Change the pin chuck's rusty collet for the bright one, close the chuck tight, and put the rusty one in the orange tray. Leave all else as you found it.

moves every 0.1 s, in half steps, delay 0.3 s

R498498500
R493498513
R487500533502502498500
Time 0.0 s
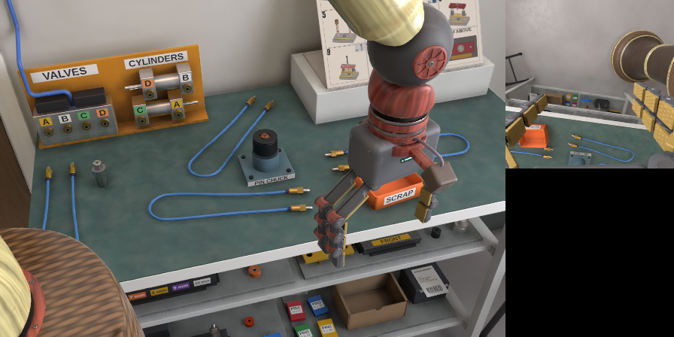C539 R535634371499600500410499457132e466489351

R478502560502504498500
R470504583500506500500
R467504596500508500500
R468504600502510500500
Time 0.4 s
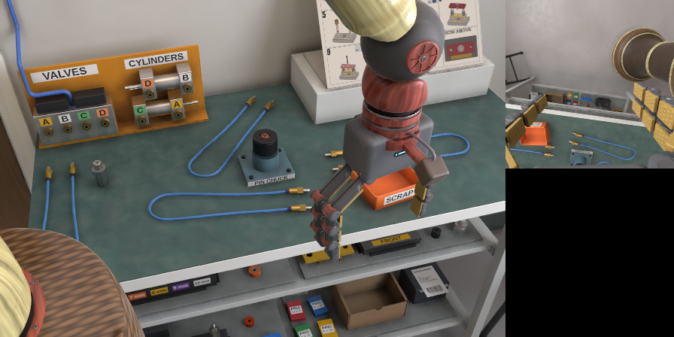C539 R534634376500600500409500458132e465489352

R468504600502512500500
R468504598502512500500
R468504598502510502500
R468504598502510502500
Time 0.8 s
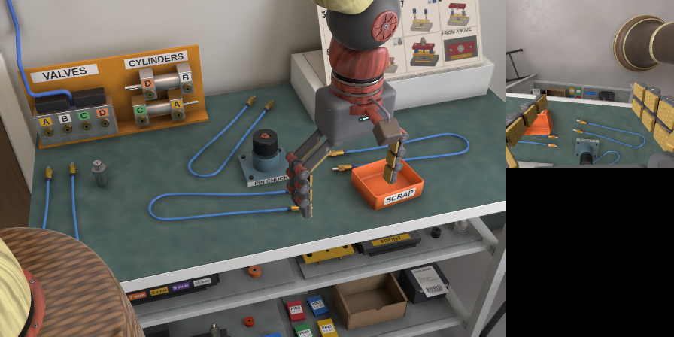C539 R528636397500600499407500464132e464490361

R470504598502510500500
R467504596502508500500
R472502583502506502500
R480500562504504502500
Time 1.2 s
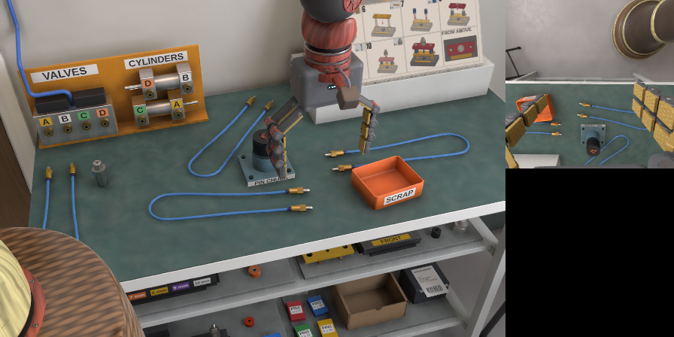C539 R521638418500600499404500472132e463493372

R490500537504502500500
hold
R498496498
hold
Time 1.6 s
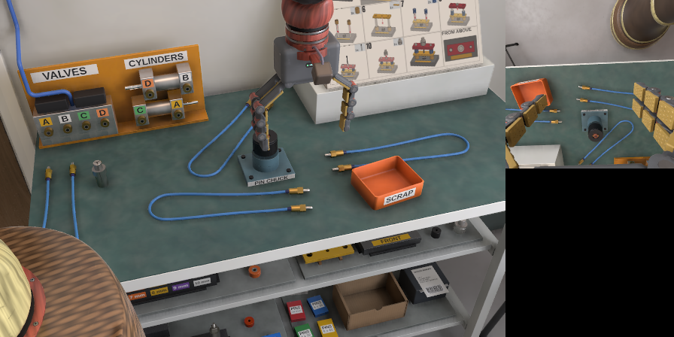C539 R516639434500600499403500476132e462497381

hold
hold
R500496498
R500494496
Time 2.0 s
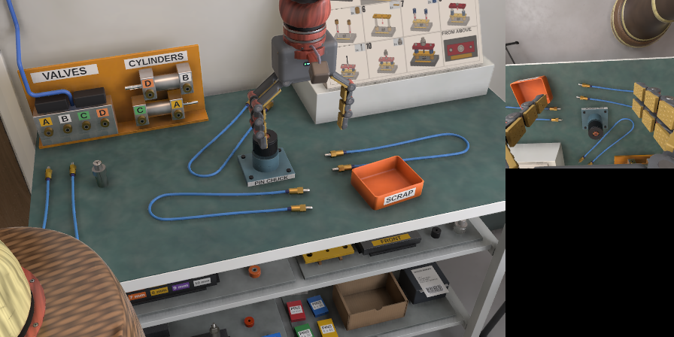C539 R516639436500600500403500476132e461497382

hold
hold
hold
R498496500500498500500
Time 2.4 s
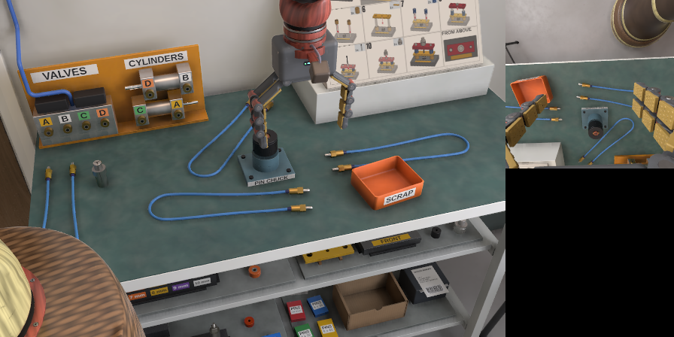C539 R516639436500600500403500476132e461497382

R491496515500488500500
R485496532502474502500
R479498550504454502500
R476500561506436503500
R474498563506428503500
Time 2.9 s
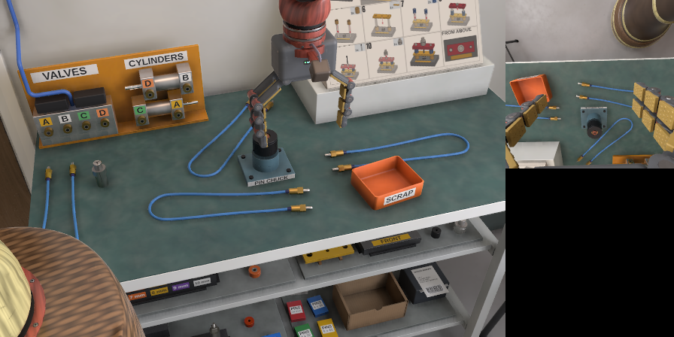C539 R515639437500600500404500473132e461497383

R474496561506426503500
R474496563507426505500
R474498561505430508500
R477498555505446506500
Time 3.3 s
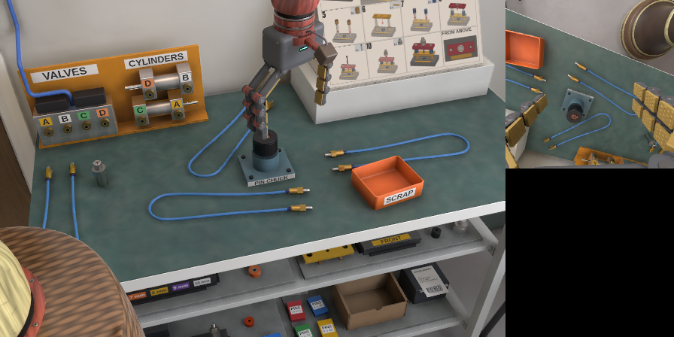C539 R510639450497600503424499435132e460500389

R482498542504466504500
R488496519502484502500
R494496503
hold
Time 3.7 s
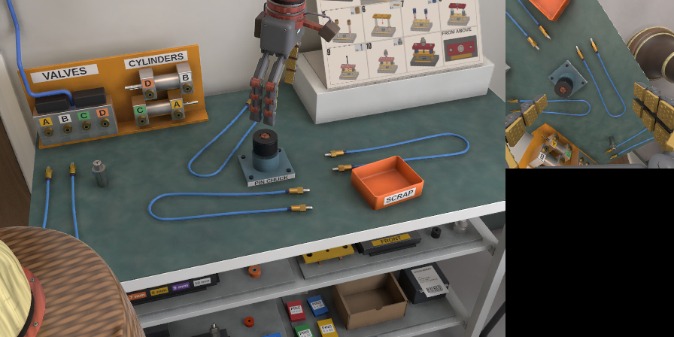C539 R506639462491600503462499408132e461505396

hold
hold
hold
R497508508500536500460
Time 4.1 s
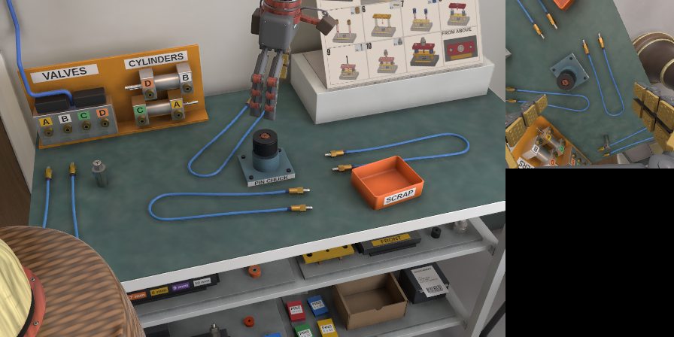C539 R504639466490599503472500404132e461506398

R496518517500572498460
R494522519500590498460
R494518519500596498500
R496516517500598500500
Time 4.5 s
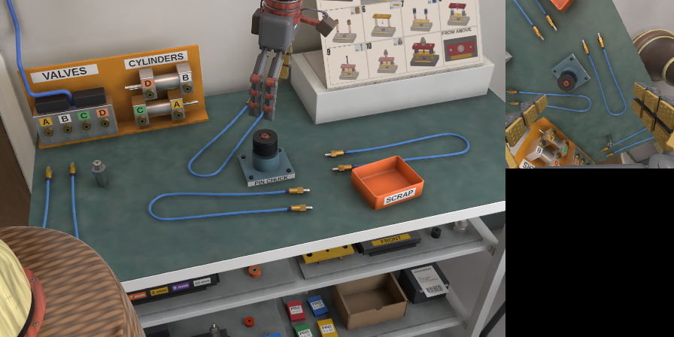C539 R504640467490599504462500407132e461506398

R496516517500598500500
R497516514498598500460
R497514512498598500460
R495512515498600500464
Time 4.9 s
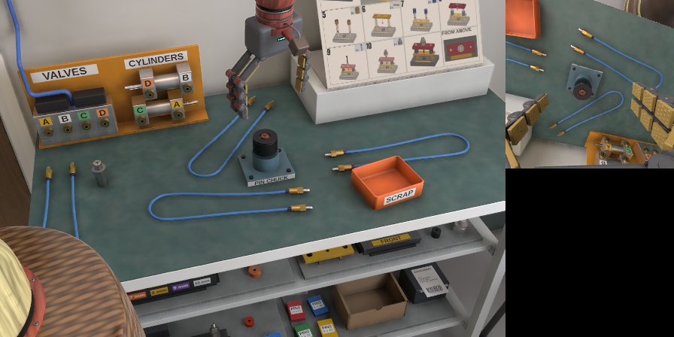C539 R503645472496600507411500454126e460508401

R495512513498600500500
R495514511498598502500
R495514511500598502500
R495512513500600502500
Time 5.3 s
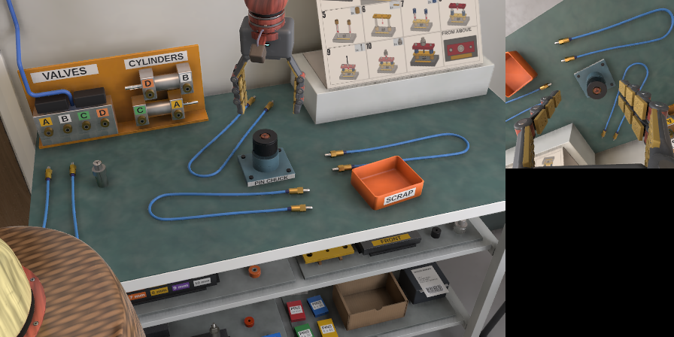C539 R503649476502600506404500527091e458511404

R495512511498600502500
R497514510500600504500
R497514510500600504500
R497514510502600502500
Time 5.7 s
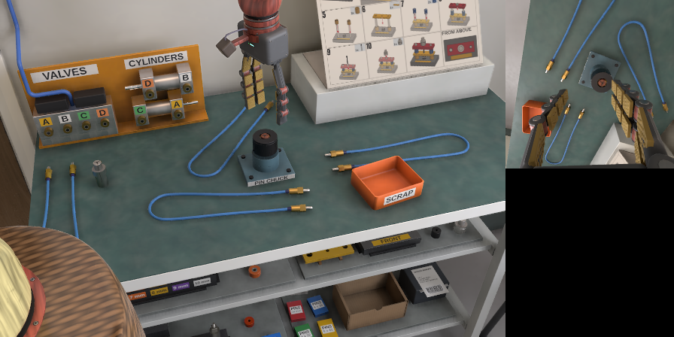C539 R502653479504600503447500585074e458515409

R495514511502600502500
R493516511502600502500
R495518511502600504500
R497522510502600504500
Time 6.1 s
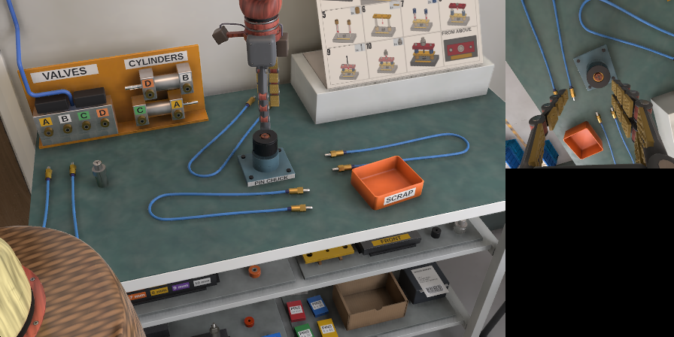C539 R501657482503600499520500598074e459520413

R497524510502598502500
R497528506502592500500
R496528504504582500500
R498518500504550500500
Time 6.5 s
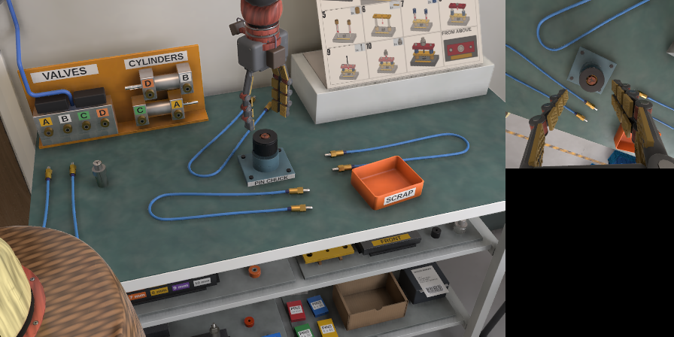C539 R501662485500600499582500558074e460525416

R500502498502518500500
hold
hold
R498496498
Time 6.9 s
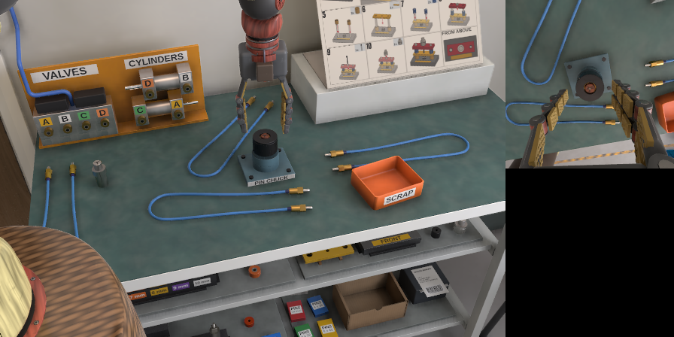C539 R500668487500600500600500505074e461529418

hold
hold
R498494496
hold
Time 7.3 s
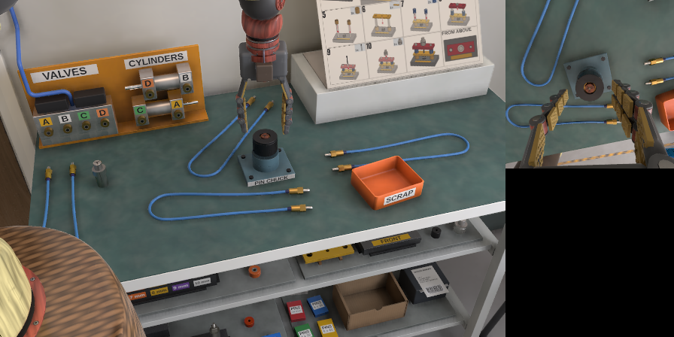C539 R500668487500600500600500504074e461529418

hold
hold
R500510498500498500492
R500524500
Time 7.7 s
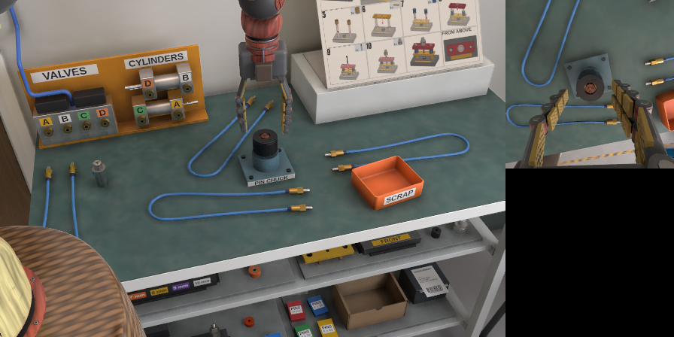C539 R500668487500600500600500504074e460529418

R500536500
R500536500502498500500
R500530496
R500518496500500500460
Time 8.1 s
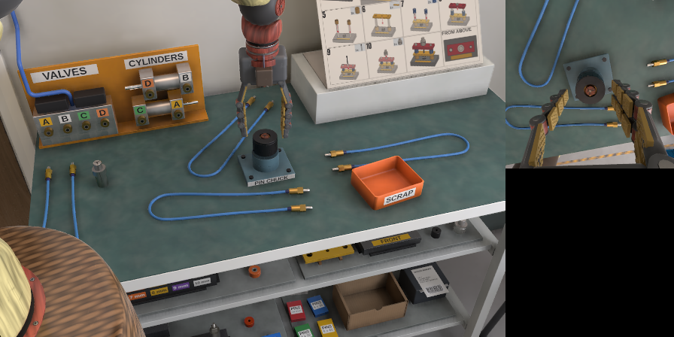C539 R500672487500600500600500505071e461531419

R500506496500502500460
R498500496500502500460
R498496496502502500460
R498496498502502500490
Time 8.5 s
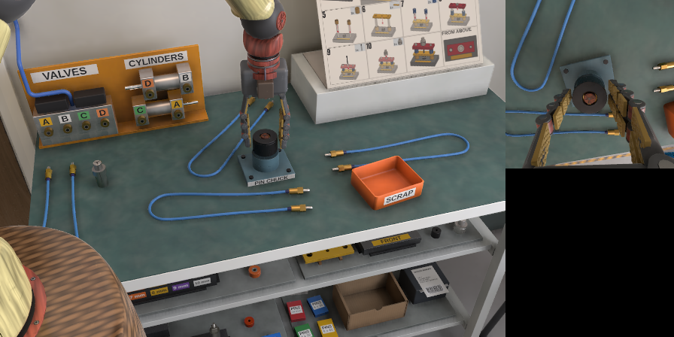C539 R500678487500600500600500506063e462536420

R498496498500502500490
R498496498500502500490
hold
hold
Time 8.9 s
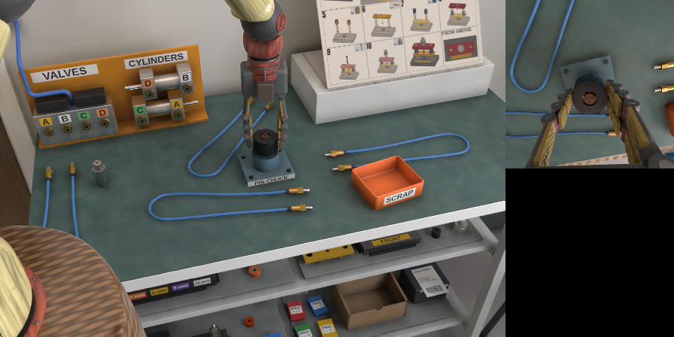C539 R500678487500600500600500505053e462536420

hold
hold
R498496498500454498500
R498496498500408498500
R498496498500388498500
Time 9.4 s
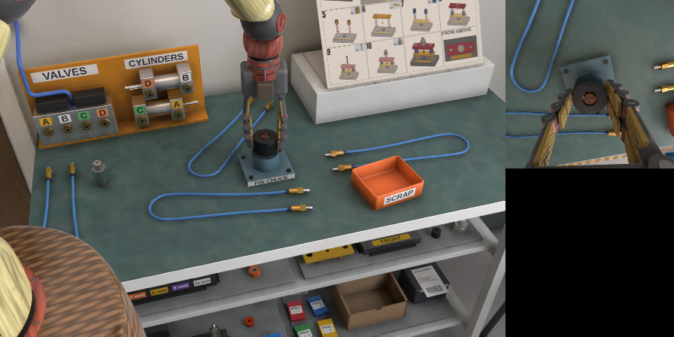C539 R500678487500600500600500505052e462536420

R498496498500388498500
R498496498500388498500
R498496498502388498500
R498496498502388498500
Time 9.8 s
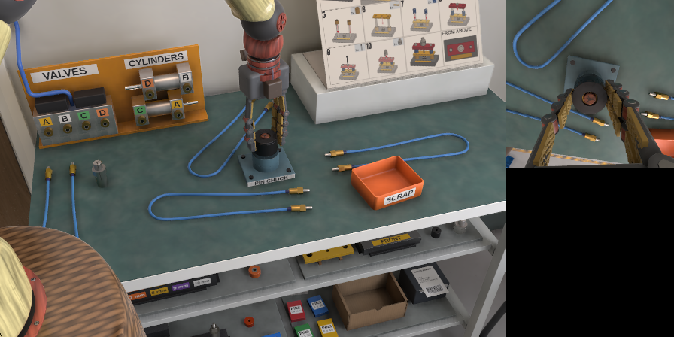C539 R500678487499600500583501555052e462536420

R498496498502388498500
R498496498502388498500
R498496498502386498500
R498496498504386498500
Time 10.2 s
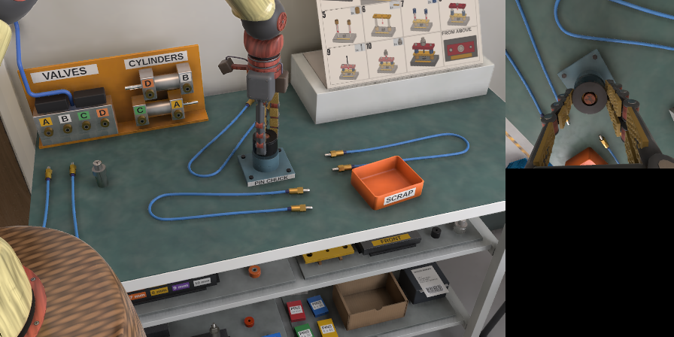C539 R500678487499600499515501599052e462537421

R498496498504388498500
R498496498502390498500
R498496498502388500500
R498496498502388500500
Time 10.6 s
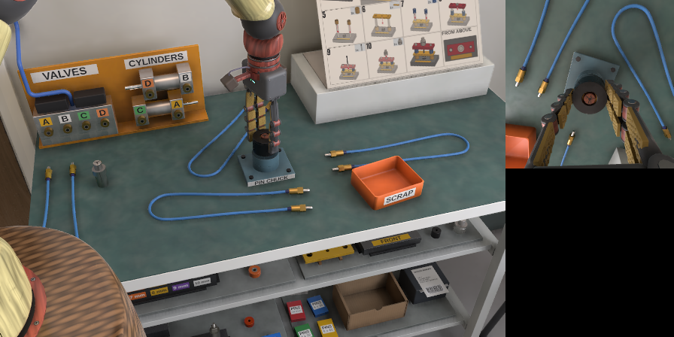C539 R500678487500600499436501577052e462537421

R498496498502388500500
R498496498502388500500
R498496498502390500500
R498496498502390500500
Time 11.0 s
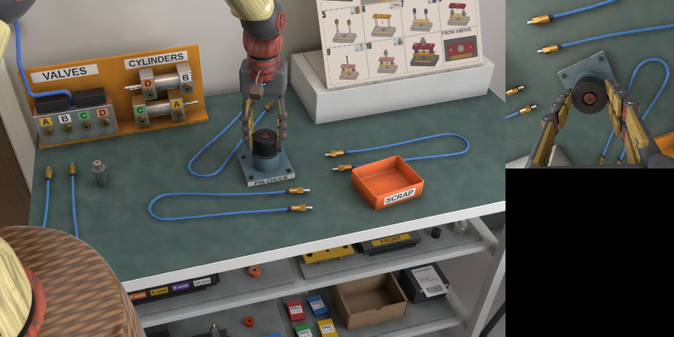C539 R500678487500600499400500504052e462536421

R498496498502388500500
R498496498502388500500
R498496498502388500500
R498496498502390500500
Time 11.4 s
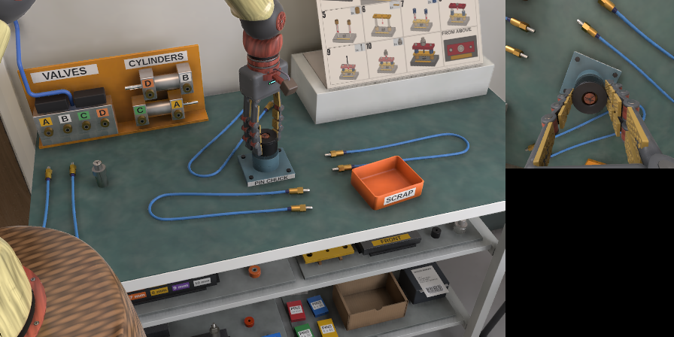C539 R500678487500600499429499429052e462536420

R498496498502394500511
R498496498502420500500
R498496498502450500500
R498496498502478500500
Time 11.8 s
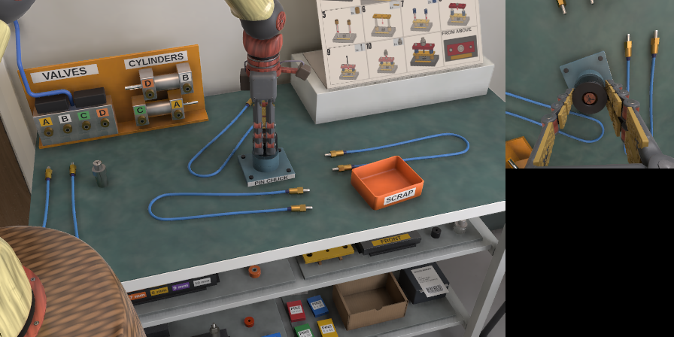C539 R500678487500600499505499400052e462536420

R498496498502502500500
R500496496502546500500
R500496496500588500500
R500494496500608500500
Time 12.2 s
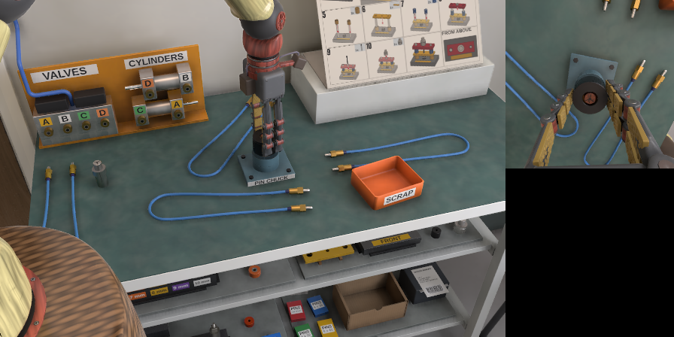C539 R500678487500600500546500411057e462536420

R500496498500612500500
R500496496502612502500
R498496496502612502500
R500496496500612500500
